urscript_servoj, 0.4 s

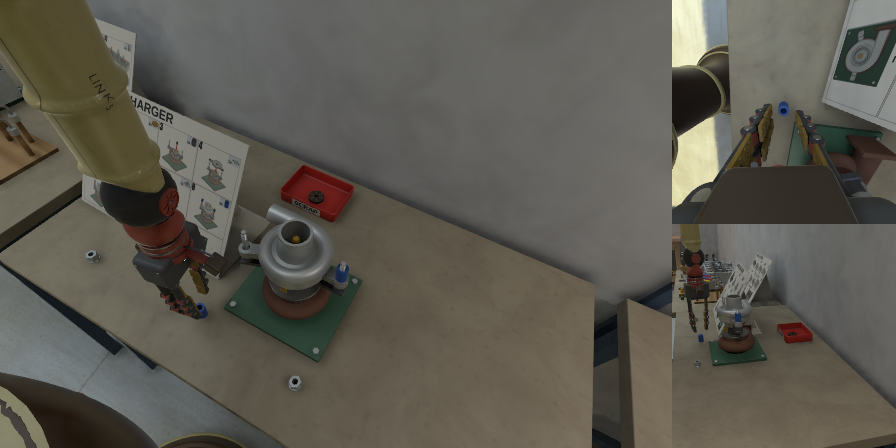R joints 13 21 56 100 0 2 -89, 395 -84 72, 0 0 -100, 97 -25 0, 36. Torso joints 415. Base. Camera 115 -308 672, 63 -4 -78, 5 -99 9
servoj([0.2273, 0.3704, 0.9847, 1.7397, -0.0007, 0.0393, -1.5460])
rq_move(185)
set_torso([0.415])
set_base([0.000, 0.000, 0.0000])

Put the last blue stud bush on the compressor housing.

servoj([0.2271, 0.4391, 1.0033, 1.6848, -0.0085, 0.0074, -1.5379])
